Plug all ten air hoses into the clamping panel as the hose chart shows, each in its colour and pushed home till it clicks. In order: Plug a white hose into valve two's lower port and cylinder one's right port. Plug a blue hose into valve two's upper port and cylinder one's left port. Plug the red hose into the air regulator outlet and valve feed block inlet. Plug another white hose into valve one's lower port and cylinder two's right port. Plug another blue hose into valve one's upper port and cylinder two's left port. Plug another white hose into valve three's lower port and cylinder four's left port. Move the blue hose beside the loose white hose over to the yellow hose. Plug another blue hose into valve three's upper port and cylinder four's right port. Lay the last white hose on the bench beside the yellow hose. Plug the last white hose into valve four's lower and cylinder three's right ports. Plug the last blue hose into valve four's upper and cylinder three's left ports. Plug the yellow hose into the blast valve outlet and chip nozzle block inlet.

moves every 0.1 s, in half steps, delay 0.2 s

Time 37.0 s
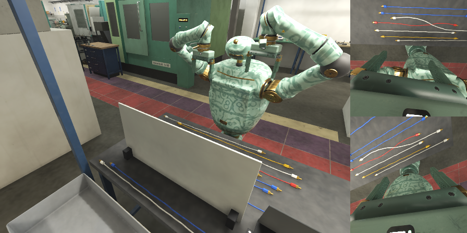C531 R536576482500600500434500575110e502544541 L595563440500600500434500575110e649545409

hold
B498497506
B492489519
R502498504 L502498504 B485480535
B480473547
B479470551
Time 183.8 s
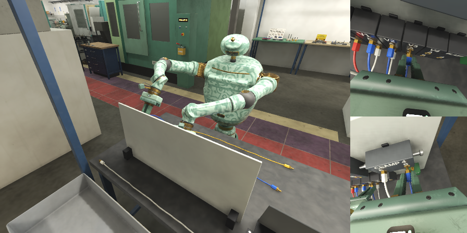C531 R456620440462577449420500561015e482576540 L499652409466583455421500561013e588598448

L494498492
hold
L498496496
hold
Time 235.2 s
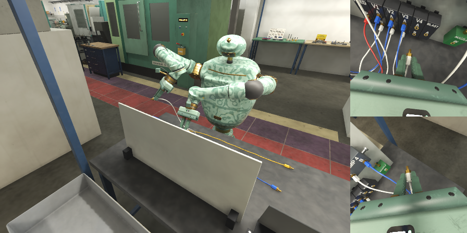C531 R468611479437577487480500598015e474556551 L506642436464577447417500556015e589578434

R496500484500490500500 L458570452e476548514
R496500488500492500500 L460552454498502502500
R498500490500494500500 L466528460
R500500492498494500500 L476508468
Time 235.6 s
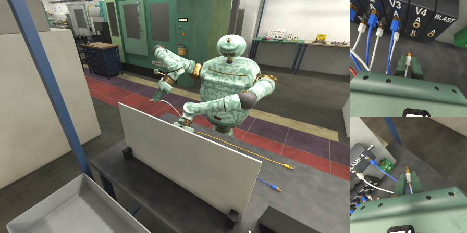C531 R467611474439577482472500596015e474558550 L496661425462577449420500560015e584594436

R502498496 L488498482
hold
hold
R500500500
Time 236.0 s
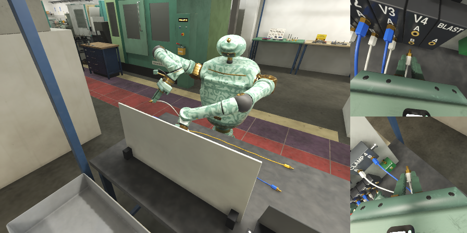C531 R467611473439577480469501595015e473558550 L492662420461576448420500560015e582597438

L500498498
L494496492
L490496486
L492498486
L494498490
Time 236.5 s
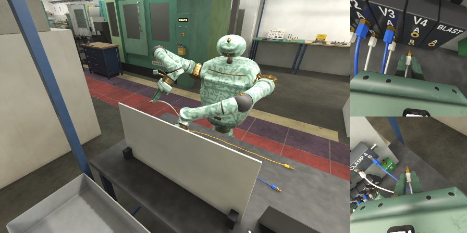C531 R467611473439577480469501595015e473558550 L491662419461576449420500560015e581597438

L494498492
L494498490
L492498490
L492498488
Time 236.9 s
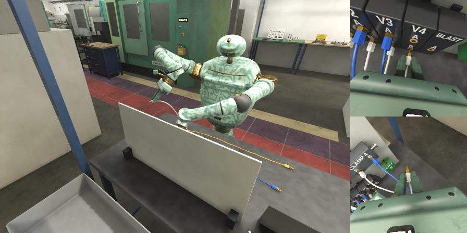C531 R467611473439577480469501595015e473558550 L490662417461577449420500560015e581598439

L492498490
hold
hold
L492498490
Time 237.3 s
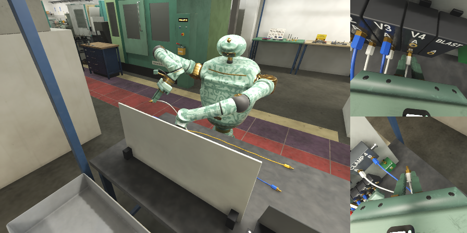C531 R467611473439577480469501595015e473558550 L489662415462577449420500560015e580599440

L488498482
L484498478
L482498476
L486498482
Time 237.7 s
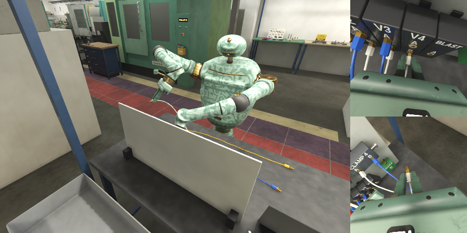C531 R467611473439577480469501595015e473558550 L488662414462578450420500560015e578600442

L488498484
R496502496502500500500 L494498492
L500498502
L502498504
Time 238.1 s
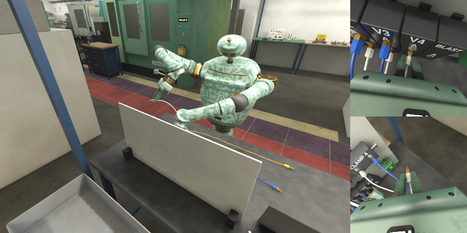C531 R467611473439577480469500595015e474558549 L488662414463578450420500560015e579599442

hold
R502498504
hold
L500498504500500500516
